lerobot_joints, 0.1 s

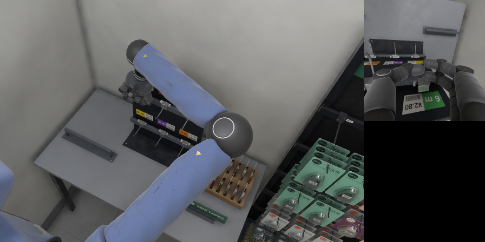R joints 122 25 -111 101 -64 28 79, 770 -1 392, 2 21 -98, -1 98 21, 0, tips 0 -11 159, 15 8 160, -15 8 160. Torso joints 630. Base. Camera 31 -493 1533, 53 20 -82, 45 -89 8
{"j1.pos": 121.7, "j2.pos": 24.9, "j3.pos": -111.1, "j4.pos": 100.9, "j5.pos": -64.5, "j6.pos": 27.9, "j7.pos": 79.4, "grip.pos": 0, "thumb_x.pos": 0.0, "thumb_y.pos": -10.9, "thumb_z.pos": 158.8, "index_x.pos": 15.2, "index_y.pos": 7.9, "index_z.pos": 160.3, "middle_x.pos": -15.2, "middle_y.pos": 7.9, "middle_z.pos": 160.4, "t1.pos": 629.8, "forward.pos": 0.0, "left.pos": 0.0, "turn_left.pos": 0.0}

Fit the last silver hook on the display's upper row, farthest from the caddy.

{"j1.pos": 121.1, "j2.pos": 24.8, "j3.pos": -111.2, "j4.pos": 100.7, "j5.pos": -64.2, "j6.pos": 27.4, "j7.pos": 79.2, "grip.pos": 0, "thumb_x.pos": 0.0, "thumb_y.pos": -0.9, "thumb_z.pos": 152.5, "index_x.pos": 15.2, "index_y.pos": -1.0, "index_z.pos": 155.3, "middle_x.pos": -15.2, "middle_y.pos": -1.0, "middle_z.pos": 155.4, "t1.pos": 629.9, "forward.pos": 0.0, "left.pos": 0.0, "turn_left.pos": 0.0}
